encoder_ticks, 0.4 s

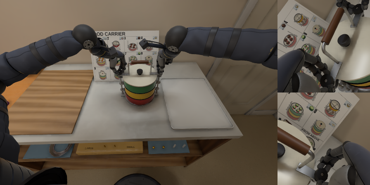R joints 108 18 -104 91 73 -66 70, 601 9 1037, 0 1 -100, 99 16 0, 18, tips 11 30 123, 23 63 125, 6 64 125, -10 42 56, -22 42 51. L joints 86 58 -75 111 74 -69 30, 551 207 1034, 1 0 -100, -91 41 -1, 16, tips 21 -31 124, 24 -64 125, 5 -61 124, -10 -43 56, -22 -42 51. Torso joints 674. Base. Head 12 48. Camera 127 17 1383, 66 14 -74, 21 -98 0
3278,2247,867,3078,2875,1299,2848,18,11,30,123,23,63,125,6,64,125,-10,42,56,-22,42,51,3025,2704,1196,3308,2887,1262,2392,16,21,-31,124,24,-64,125,5,-61,124,-10,-43,56,-22,-42,51,674,0,0,2048,2185,2593

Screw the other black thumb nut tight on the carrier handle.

3278,2245,867,3076,2876,1296,2853,3,28,58,112,21,50,120,5,49,118,-10,42,57,-21,41,51,3025,2704,1197,3307,2888,1262,2389,1,11,-63,109,21,-47,118,5,-51,119,-11,-43,56,-22,-42,51,674,0,0,2048,2185,2593
